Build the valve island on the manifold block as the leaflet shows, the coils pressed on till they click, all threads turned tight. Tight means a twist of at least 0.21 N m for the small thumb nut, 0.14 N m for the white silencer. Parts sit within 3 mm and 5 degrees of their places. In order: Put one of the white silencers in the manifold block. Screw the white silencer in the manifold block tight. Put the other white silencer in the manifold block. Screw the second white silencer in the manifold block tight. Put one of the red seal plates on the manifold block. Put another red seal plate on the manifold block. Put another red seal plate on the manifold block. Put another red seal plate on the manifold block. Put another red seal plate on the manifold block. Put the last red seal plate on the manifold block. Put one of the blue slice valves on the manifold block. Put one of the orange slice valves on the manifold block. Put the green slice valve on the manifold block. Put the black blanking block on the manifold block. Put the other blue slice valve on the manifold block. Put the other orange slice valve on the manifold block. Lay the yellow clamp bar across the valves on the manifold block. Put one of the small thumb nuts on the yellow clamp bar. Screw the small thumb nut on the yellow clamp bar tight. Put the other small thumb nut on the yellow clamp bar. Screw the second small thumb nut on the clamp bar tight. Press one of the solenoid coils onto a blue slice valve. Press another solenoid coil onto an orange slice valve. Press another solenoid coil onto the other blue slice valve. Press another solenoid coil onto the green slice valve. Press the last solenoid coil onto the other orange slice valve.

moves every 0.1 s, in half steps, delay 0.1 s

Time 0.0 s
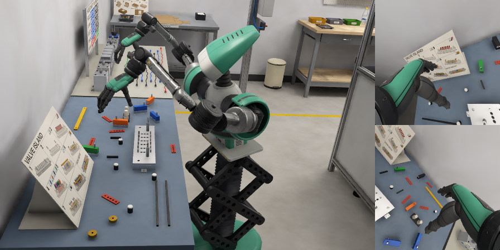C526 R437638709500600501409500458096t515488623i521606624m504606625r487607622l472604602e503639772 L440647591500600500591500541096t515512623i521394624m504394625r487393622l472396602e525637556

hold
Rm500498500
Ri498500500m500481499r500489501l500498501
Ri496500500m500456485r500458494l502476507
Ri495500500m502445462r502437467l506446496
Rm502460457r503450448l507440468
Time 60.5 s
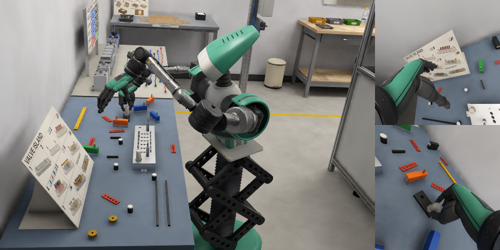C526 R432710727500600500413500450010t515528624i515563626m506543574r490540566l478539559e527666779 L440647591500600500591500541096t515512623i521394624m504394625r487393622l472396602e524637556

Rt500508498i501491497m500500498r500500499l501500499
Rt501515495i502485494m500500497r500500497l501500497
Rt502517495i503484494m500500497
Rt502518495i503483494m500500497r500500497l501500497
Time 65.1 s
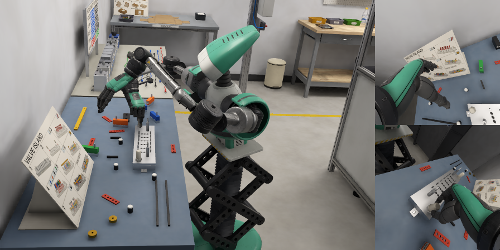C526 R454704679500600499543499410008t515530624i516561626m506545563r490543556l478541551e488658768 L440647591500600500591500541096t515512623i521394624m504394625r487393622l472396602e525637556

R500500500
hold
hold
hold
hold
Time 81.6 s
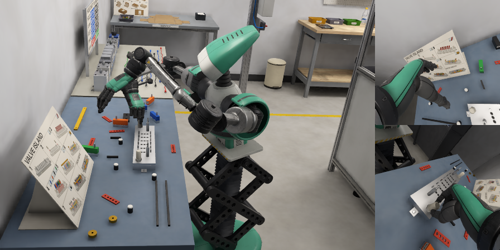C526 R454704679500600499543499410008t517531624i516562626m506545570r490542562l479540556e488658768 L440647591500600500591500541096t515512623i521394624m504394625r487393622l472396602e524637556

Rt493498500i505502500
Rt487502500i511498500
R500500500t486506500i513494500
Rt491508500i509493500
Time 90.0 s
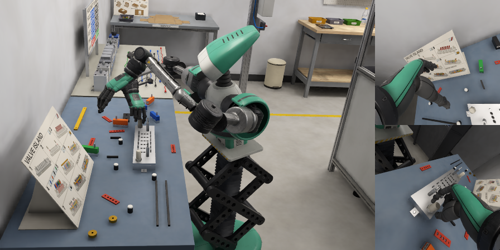C526 R454704679500600499543499410005t501532624i530559626m506545570r490542562l479540556e489658768 L440647591500600500591500541096t515512623i521394624m504394625r487393622l472396602e525637556

Rt512515497i491482493
Rt514509498i493486494
Rt514510497i493486494
hold
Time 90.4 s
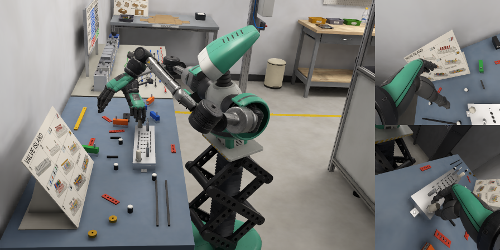C526 R454704679500600499543499410000t504537624i527557626m506545570r490542562l479540556e489658768 L440647591500600500591500541096t515512623i521394624m504394625r487393622l472396602e525637556

Rt514512496i493484493
Rt512513495
Rt512515494
Ri497482492
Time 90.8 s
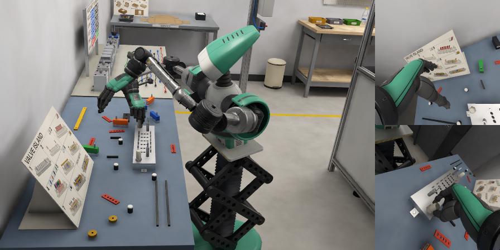C526 R454704679500600499544499410005t510533624i521560626m506545570r490542562l479540556e488658768 L440647591500600500591500541096t515512623i521394624m504394625r487393622l472396602e525637556

Rt509518493
Ri500481493
Rt501497500i500502500
Rt500494500i499504500
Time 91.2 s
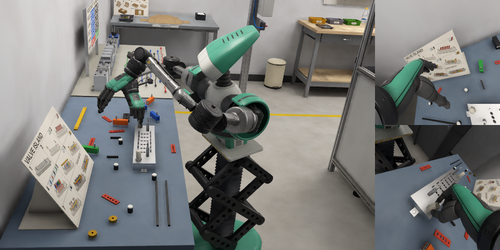C526 R454704679500600499543499410007t517532624i515562626m506545570r490542562l479540556e488658768 L440647591500600500591500541096t515512623i521394624m504394625r487393622l472396602e525637556

Rt498495500i500503500
Rt494497500i506501500
Rt488502500i512498500
Rt486506500i513494500
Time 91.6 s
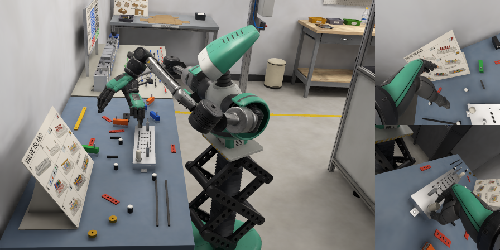C526 R454704679500600499543499410014t514526624i517565626m506545570r490542562l479540556e489658768 L440647591500600500591500541096t515512623i521394624m504394625r487393622l472396602e524637556

Rt490508499i508493499
Rt500510499i501490498
Rt509514498i494486496
R500500500t513516497i491482494
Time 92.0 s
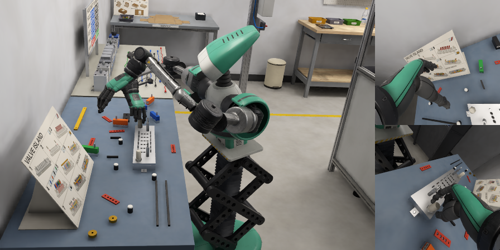C526 R454704679500600499543499410003t502534624i530558626m506545570r490542562l479540556e489658768 L440647591500600500591500541096t515512623i521394624m504394625r487393622l472396602e525637556

Rt514509499i493486495
Rt513508498
Ri494486494
Rt513511496i493485493
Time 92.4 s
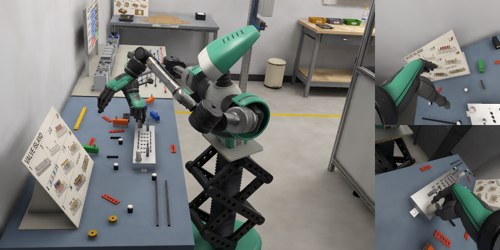C526 R454704679500600499543499410000t506537624i527558626m506545570r490542562l479540556e488658768 L440647591500600500591500541096t515512623i521394624m504394625r487393622l472396602e525637556

Rt513513495
Rt513515494
Ri497482493
Rt511517494
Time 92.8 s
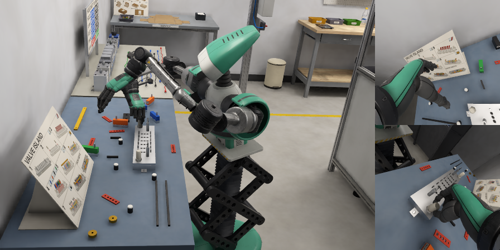C526 R454704679500600499543499410005t510533624i522561626m506545570r490542562l479540556e488658768 L440647591500600500591500541096t515512623i521394624m504394625r487393622l472396602e525637556

Ri498481493
Rt504498500i497501500
Rt503495500i497504500
Rt502495499i499504499
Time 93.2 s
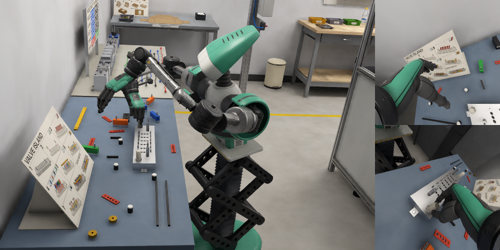C526 R454704679500600499543499410008t515531624i516562626m506545570r490542562l479540556e488658768 L440647591500600500591500541096t515512623i521394624m504394625r487393622l472396602e525637556

Rt497497500i503502499
Rt490500500i509499500
Rt486504500i513495500
Rt487507500i511493500
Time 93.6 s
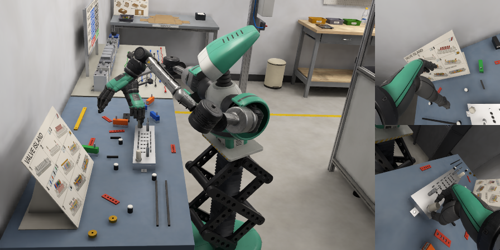C526 R454705679500600499543499410014t512526624i519565626m506545570r490542562l479540556e488658768 L440647591500600500591500541096t515512623i521394624m504394625r487393622l472396602e524637556

Rt496509500i504492499
Rt506513499i496488497
Rt513516497i492483494
Rt515510498i493485495
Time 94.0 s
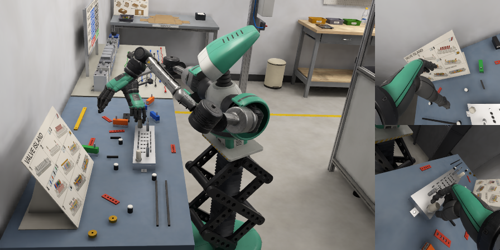C526 R454705679500600499543499410000t503536624i529558626m506545570r490542562l479540556e488658768 L440647591500600500591500541096t515512623i521394624m504394625r487393622l472396602e525637556

Ri493486495
Ri493485494
Rt513512496i493485493
Rt511512495
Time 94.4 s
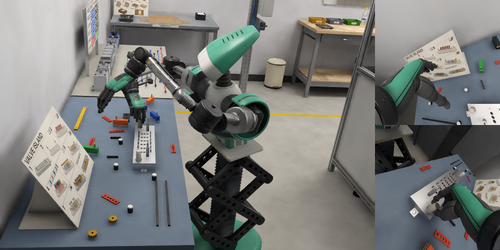C526 R454704679500600499544499410001t508536625i526558626m506545570r490542562l479540556e488658768 L440647591500600500591500541096t515512623i521394624m504394625r487393622l472396602e525637556

Rt512514494i494484492
hold
Rt511516494i496482493
hold
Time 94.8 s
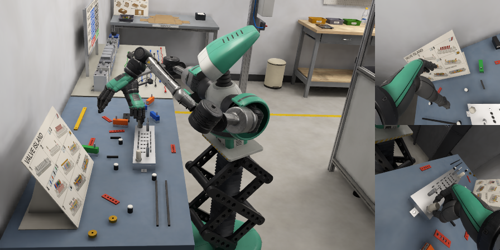C526 R454705679500600499544499410005t512533624i520561626m506545570r490542562l479540556e488658768 L440647591500600500591500541096t515512623i521394624m504394625r487393622l472396602e525637556

Rt503498500i497500500
Rt501496500i498502500
Rt501495500i499504500
Rt499496499i501502499
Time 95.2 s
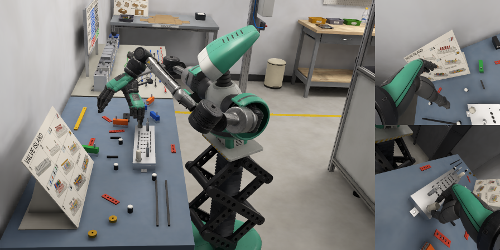C526 R454705679500600499543499410010t516529624i516563626m506545570r490542562l479540556e488658768 L440647591500600500591500541096t515512623i521394624m504394625r487393622l472396602e524637556

Rt493499500i507500500
Rt487503500i512497500
Rt486506500i513494500
Rt492508500i507493499
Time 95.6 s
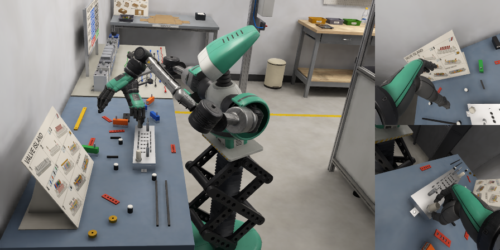C526 R454705679500600499543499410013t509527624i523564626m506545570r490542562l479540556e488658768 L440647591500600500591500541096t515512623i521394624m504394625r487393622l472396602e525637556

Rt502511499i499489498
Rt511515498i493485495
Rt513516497i491482494
Rt514509499i493486495
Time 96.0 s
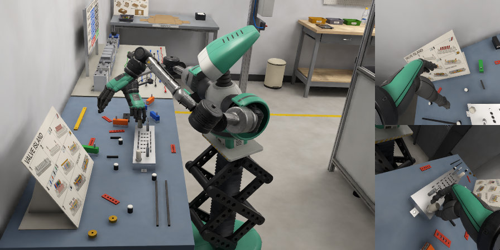C526 R454705679500600499543499410000t504537624i529557626m506545570r490542562l479540556e488658768 L440647591500600500591500541096t515512623i521394624m504394625r487393622l472396602e525637556

Rt513510498
Rt514511497i493485494
Rt514512496i493485493
Rt514514494i493484492
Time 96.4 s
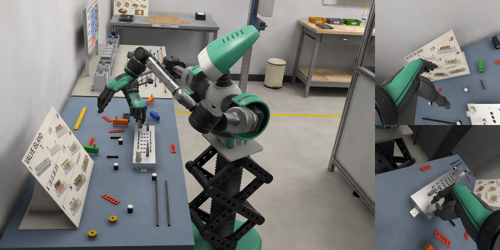C526 R454704679500600499544499410002t506535625i526558626m506545570r490542562l479540556e488658768 L440647591500600500591500541096t515512623i521394624m504394625r487393622l472396602e525637556

hold
Rt511517493
Ri499481493
hold
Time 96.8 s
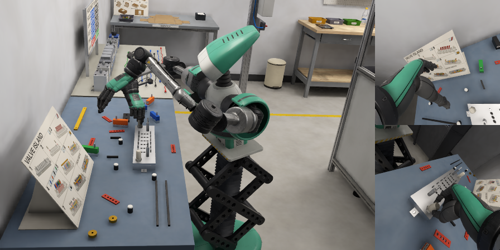C526 R454705679500600499543499410006t514532624i519561626m506545570r490542562l479540556e488658768 L440647591500600500591500541096t515512623i521394624m504394625r487393622l472396602e525637556

Rt502498500i498501500
Rt500495500i499504500
Rt499495500i500504500
R501500501t495497500i505502500
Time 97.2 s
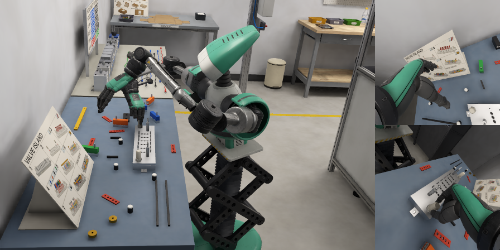C526 R454705679500600499543499410010t517529624i515564626m506545570r490542562l479540556e488658768 L440647591500600500591500541096t515512623i521394624m504394625r487393622l472396602e524637556

Rt489501500i511499500
Rt486505500i513495500
Rt489507499i510493499
Rt498509499i502491498
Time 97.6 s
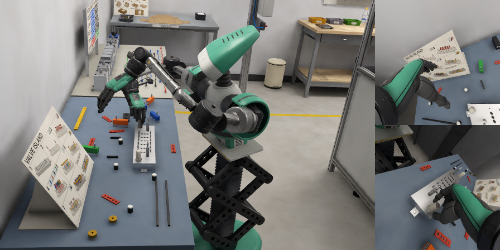C526 R454705679500600499543499410011t506528624i526564626m506545570r490542562l479540556e489658768 L440647591500600500591500541096t515512623i521394624m504394625r487393622l472396602e525637556

Rt508513498i495486496
Rt513516497i492482494
Rt514510499i493485495
Ri492486495
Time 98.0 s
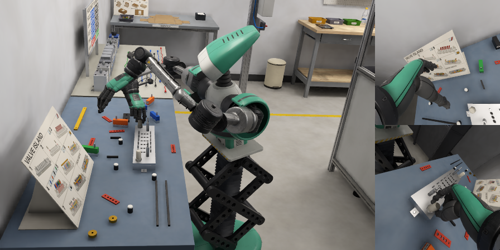C526 R454705679500600499543499410000t505536624i529557625m506545570r490542562l479540556e489658768 L440647591500600500591500541096t515512623i521394624m504394625r487393622l472396602e525637556

Rt513510498i491486494
Rt513512496
Rt514514495
Rt512515494i496483493
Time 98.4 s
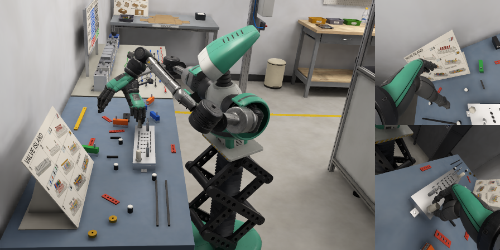C526 R455704679500600499544499410004t508534625i523559627m506545570r490542562l479540556e489658768 L440647591500600500591500541096t515512623i521394624m504394625r487393622l472396602e525637556

Rt511517493i496482492
hold
Rt508519493i501481493
Rt502499500i500500499
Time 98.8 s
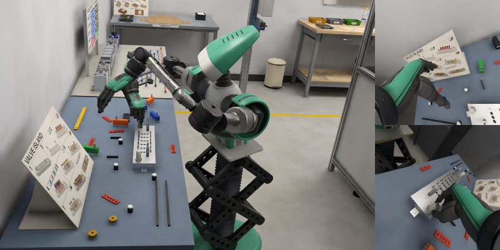C526 R454705679500600499544499410007t514531624i516561626m506545570r490542562l479540556e488658768 L440647591500600500591500541096t515512623i521394624m504394625r487393622l472396602e525637556

Rt502496500i499503500
Rt502495500i499504500
Rt498496500i502502500
Rt491499500i508500500
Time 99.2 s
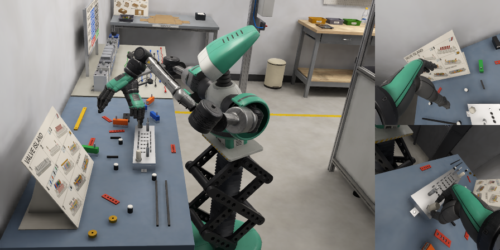C526 R454705679500600499544499410012t516528624i515565626m506545570r490542562l479540556e489658768 L440647591500600500591500541096t515512623i521394624m504394625r487393622l472396602e524637556

Rt486504500i512496500
Rt487507500i512493500
Rt494508500i506492499
Rt504512499i498488497
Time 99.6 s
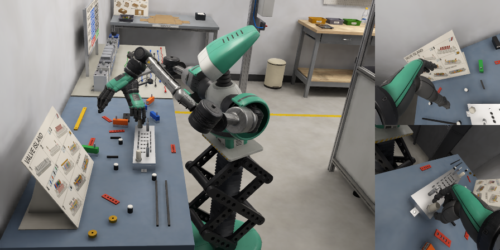C526 R454705679500600499543499410009t503529624i528562626m506545570r490542562l479540556e489658768 L440647591500600500591500541096t515512623i521394624m504394625r487393622l472396602e525637556

Rt512516497i492484494
R500500500t513515496i491482493
Rt514509498i493486495
hold
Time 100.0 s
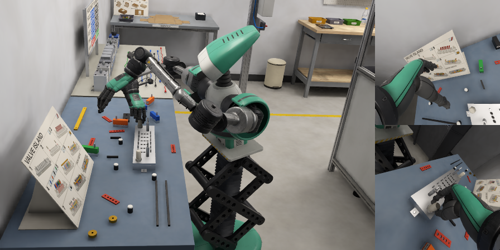C526 R454705679500600499543499410000t504537624i527557626m506545570r490542562l479540556e489658768 L440647591500600500591500541096t515512623i521394624m504394625r487393622l472396602e525637556

Rt515511497i494486494
Rt514512496i493485493
Rt515513495
Rt515515495
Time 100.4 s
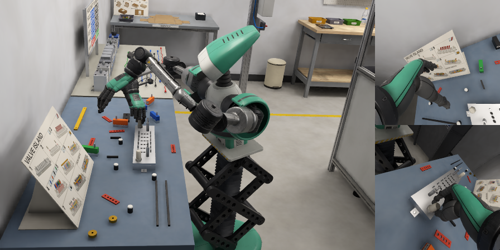C526 R455705679500600499544499410002t505535624i524559626m506545570r490542562l479540556e488658768 L440647591500600500591500541096t515512623i521394624m504394625r487393622l472396602e525637556

Rt516516494i497483493
R494498500501502501500
hold
Rt512511497i499489496
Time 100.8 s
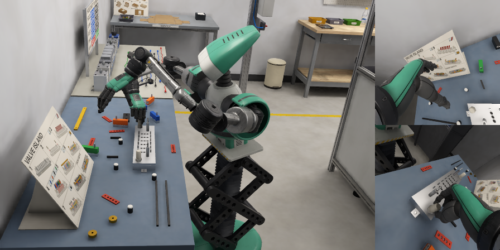C526 R455705679501600500544499410005t505533623i519559626m506545570r490542562l479540556e488658768 L440646591500600500591500541096t515512623i521394624m504394625r487393622l472396602e525637556

Rt512500500i498500499
Rt512493501i497506500
hold
Rt503496500
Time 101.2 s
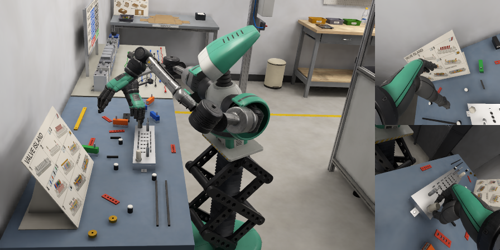C526 R454705679500600500544500410010t513530624i516563626m506545570r490542562l479540556e488658768 L440647591500600500591500541096t515512623i521394624m504394625r487393622l472396602e525637556

hold
Rt499499500
Rt500500501
Rt499501501i500501500m500500502r500499501l500500501
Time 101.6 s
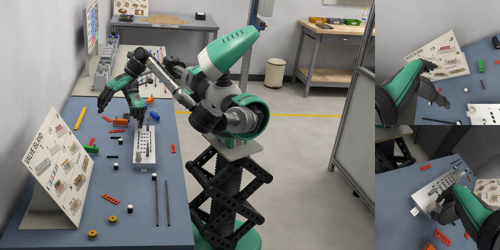C526 R454705679500600500543500410015t516526624i515565626m506545570r490542562l479540556e488658768 L440647591500600500591500541096t515512623i521394624m504394625r487393622l472396602e524637556

Rr500498504l500500502
Rm500500502
R503500500i500501500l500500502
R504502501m500499501
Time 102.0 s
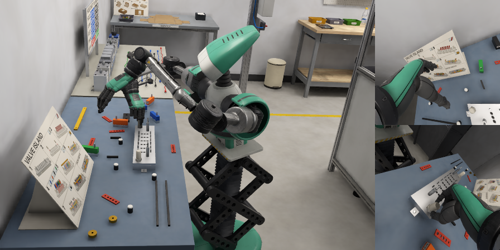C526 R454705679500600500543500410014t515527625i515566626m506545572r490540566l479540558e488658768 L440647591500600500591500541096t515512623i521394624m504394625r487393622l472396602e525637556

R506502503m500499501l500499501
Rm500499501
Rm500499501
R501498501500498500500
Rm500500501
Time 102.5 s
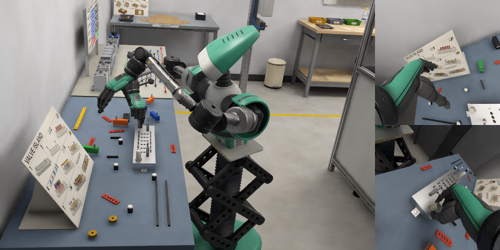C526 R455705679500600500543500410014t515527625i515567626m506544574r490540566l478539559e489659768 L440647591500600500591500541096t515512623i521394624m504394625r487393622l472396602e525637556

R500500500
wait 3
R500498500t500506500i500494500
R500498500500502500500
Rt499506500i500493500
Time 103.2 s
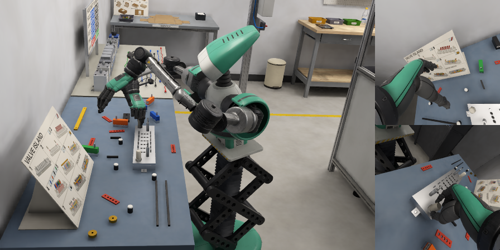C526 R455705679500600500544500410012t515528625i515566626m506544574r490540566l478539559e489659768 L440647591500600500591500541096t515512623i521394624m504394625r487393622l472396602e525637556

Rt500507498i501491498
Rt502522492i504477491m500500497r500500498l501500498
Rt504535483i507464481r500500497
Rt505539480i508461478m500500497r500500497l501500497
R500498503m500500497r500500497
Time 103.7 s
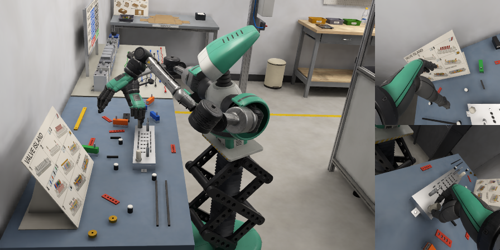C526 R455705679500600500543500410006t516532624i516562626m507544572r490540564l479539558e489659768 L440647591500600500591500541096t515512623i521394624m504394625r487393622l472396602e525637556

Rm500500497r500500497l501500498
Rm500500497r500500497l500500498
Rt504537481m500500497r500500497l500500498
hold
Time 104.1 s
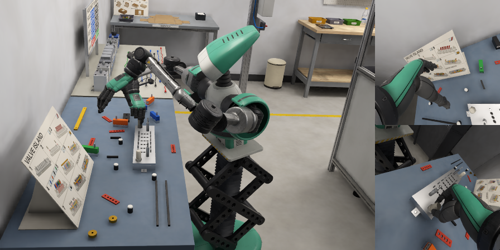C526 R455705680500600500543500410005t516533624i515562626m507544568r490540560l479539555e489659768 L440647591500600500591500541096t515512623i521394624m504394625r487393622l472396602e525637556

R500498500500502500500m500500497r500501497l500501498
R500498500500514500500
R501498501500526500500m500500497l500501498
R501498501500532500500t505537481r499501499
R500498500501534499500
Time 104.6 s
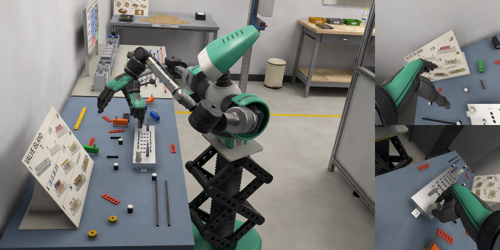C526 R455705680500600500534500406005t514533624i516562626m507544565r490541557l479540552e491659770 L440647591500600500591500541096t515512623i521394624m504394625r487393622l472396602e525637556

R500498500500534500500
R497498500501534501500t509537481m500501499r500501499l500501499
R497498500501534501500
R497498500500536500500t512537481r500502499
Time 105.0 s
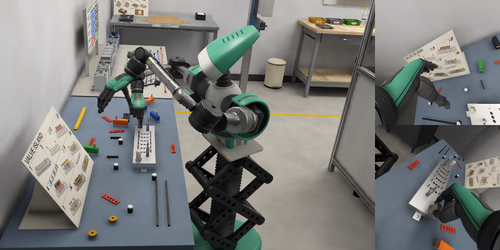C526 R455705680501600500511500401005t510533624i517562626m507544563r490542557l478541551e496660772 L440647591500600500591500541096t515512623i521394624m504394625r487393622l472396602e525637556

R497498500500536500500
R496498502500532500500t516537481
R496498502500520503500
R496498502500510503500t519538480i506464479
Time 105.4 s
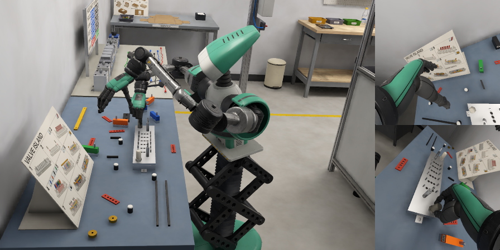C526 R456705679501600500487500401004t506534623i517560625m507545563r490543556l478542551e501661774 L440647591500600500591500541096t515512623i521394624m504394625r487393622l472396602e525637556

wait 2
R500500500500500500500t521538480i506464480
hold
Rt522539479i506465480
hold
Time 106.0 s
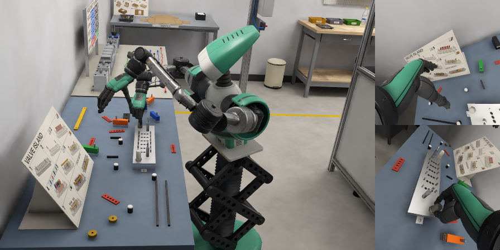C526 R456705679501600500484500401005t506533623i517560625m507545563r490543556l478542551e502661775 L440647591500600500591500541096t515512623i521394624m504394625r487393622l472396602e524637556

R500500500500500500500t523539479
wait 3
Rt521539480i506466481
R499498501t512519494i502483493
R496498502501504501500t500499500i501500500
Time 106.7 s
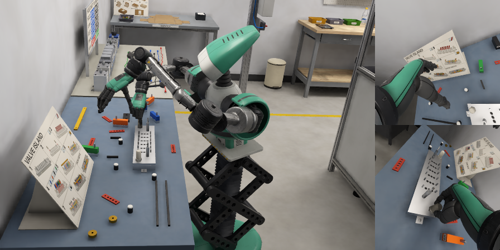C526 R456705679501600500484500401005t507533623i517560625m507545563r490543556l478542551e502661775 L440647591500600500591500541096t515512623i521394624m504394625r487393622l472396602e524637556

R496498502i500501500
R496498502t500498500i499501500
Rt501498500i499501500
Rt501497500i499502500
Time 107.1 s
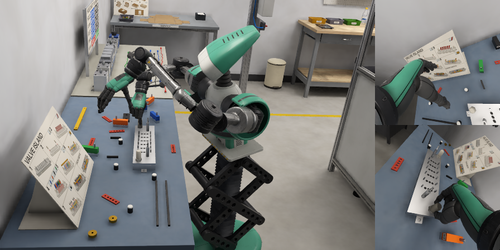C526 R455705679500600500483500401009t506530623i518563626m507545563r490543556l478542551e502661775 L440647591500600500591500541096t515512623i521394624m504394625r487393622l472396602e525637556

Rt504491500i498508499m500499505r500499502l500499501
Rt506492501i498511499m500498507r500498506l501498505
Rt506495501i498508500m500498508r500498504l500499504
Ri499501500m499500506r500498506l501499506
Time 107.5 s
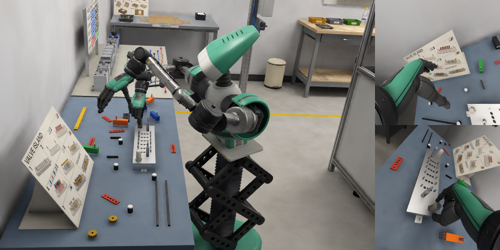C526 R455705680500600500483500402021t511522624i516573625m507543568r490542560l478540554e502661775 L440647591500600500591500541096t515512623i521394624m504394625r487393622l472396602e524637556

Rt503500500m499501504r500499505
Rl501499504
Rm500500502r500500502l500500502
Rr500500501
R501490501i500499500
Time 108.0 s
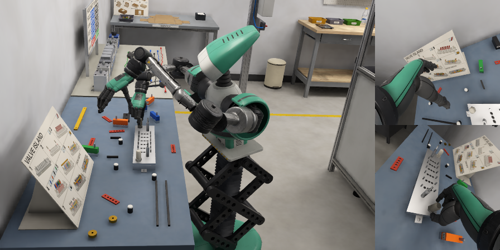C526 R455705680500600500483500402021t515522624i515572625m506544573r490540565l479539559e502661775 L440647591500600500591500541096t515512623i521394624m504394625r487393622l472396602e525637556

R501476501
R500464500
R500462500
R500470500
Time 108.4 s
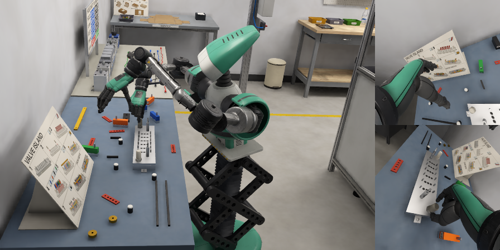C526 R455701680500600500483500402021t515522624i515572625m506543574r490540566l478539560e501661774 L440647591500600500591500541096t515512623i521394624m504394625r487393622l472396602e525637556

R501484499
hold
R500498500
hold
